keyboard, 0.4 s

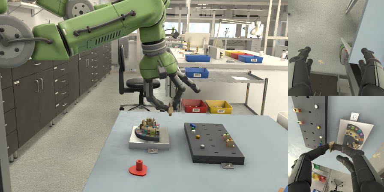R 60 197 720, 21 95 21, -97 24 -10, 8, tips 18 -23 147, 18 1 142, -18 8 146, -18 -99 132. L 49 141 1097, 0 100 0, 9 0 -100, 126, tips 18 74 147, 18 -74 147, -18 -74 147, -18 74 147. Base. Camera 298, 1 24 97, 100 -2 0

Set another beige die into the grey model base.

R> a64 f8 s3 q4 l1 x8
